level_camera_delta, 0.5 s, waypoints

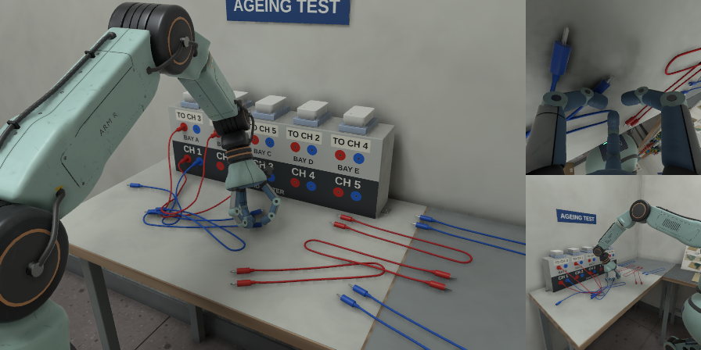R -31 527 836, 20 87 -44, 36 -49 -79, 23, tips 0 -17 128, 18 11 133, -18 11 133. Base. Camera 546, -1 43 90, 100 3 0

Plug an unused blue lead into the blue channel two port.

R501486489499500499509t500487510i500500500m500500500 B500500500
